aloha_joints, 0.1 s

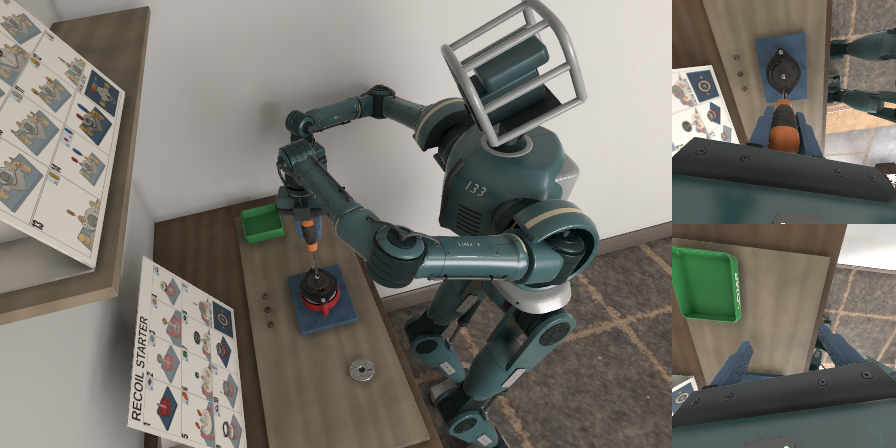R joints 53 74 -44 108 -97 102 -80, 403 -398 162, 1 0 -100, -94 -33 -1, 92. L joints 106 2 -87 74 105 -96 -37, 455 -62 284, 0 -3 -100, -94 33 -1, 29. Torso joints 403. Base. Camera 523 754 1030, -12 -74 -67, -97 24 -10
[1.856, 0.040, -1.521, 1.284, 1.833, -1.680, -0.642, 0.26, 0.917, 1.299, -0.772, 1.889, -1.686, 1.772, -1.396, 0.84, 0.403, 0.000, 0.000, 0.000]

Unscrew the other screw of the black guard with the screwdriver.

[1.833, 0.084, -1.488, 1.319, 1.817, -1.712, -1.112, 0.00, 0.919, 1.300, -0.771, 1.889, -1.685, 1.774, -1.396, 0.84, 0.402, 0.000, 0.000, 0.000]
